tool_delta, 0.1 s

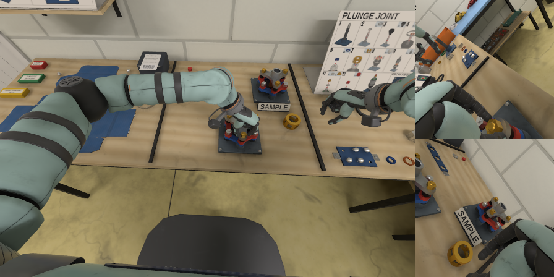R 344 380 302, 0 100 0, -28 0 96, 12, tips 13 22 105, 13 57 105, 5 37 62. L 113 447 290, 0 100 0, -100 0 8, 13, tips 17 -22 104, 13 -57 106, 6 -38 54. Base. Camera 542, -1 86 52, 100 1 0

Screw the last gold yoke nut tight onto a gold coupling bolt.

R500500500500500500499t501500500i500500500m500500500 L500500500500500500502t496501500i500497499m500502506 B500500500
